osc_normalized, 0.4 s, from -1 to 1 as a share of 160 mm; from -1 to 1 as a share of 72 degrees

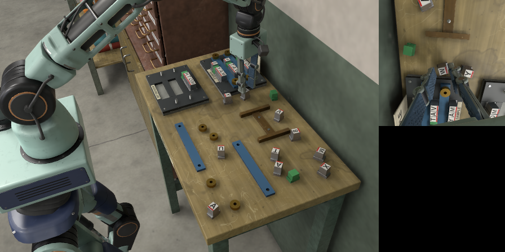R 612 136 919, -1 1 -100, -95 -32 0, 30. Base. Camera 182 -706 1622, 19 71 -68, 94 -34 -9

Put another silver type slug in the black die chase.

[-0.007, -0.001, -0.093, 0.000, 0.000, -0.006, 0.57, 0.000, 0.000, 0.000]
